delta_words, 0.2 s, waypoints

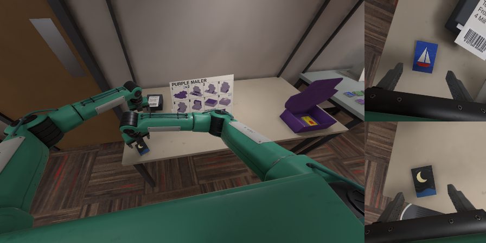R -230 576 342, -11 98 17, 81 -1 59, 86. L -264 577 557, -5 99 16, 93 -1 37, 86. Base. Camera 1449, 0 77 64, 100 0 0

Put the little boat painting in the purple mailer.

R left 3 down 18 away 1 L left 2 down 18 away 3 tipaway 0 B500500500
